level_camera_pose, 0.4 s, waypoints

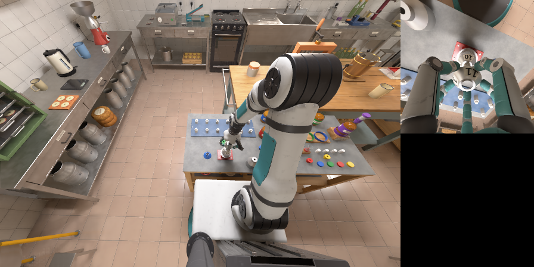R 188 768 426, 0 100 0, -83 0 55, 56, tips 0 -37 146, 35 -11 146, 21 29 146, -21 29 146, -34 -11 146. Base. Camera 929, 0 83 55, 100 0 0
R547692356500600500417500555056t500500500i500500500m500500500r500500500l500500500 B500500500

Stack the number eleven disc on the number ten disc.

R547704357500600500417500555042t500502499i496501499m497496498r502497499l505502498
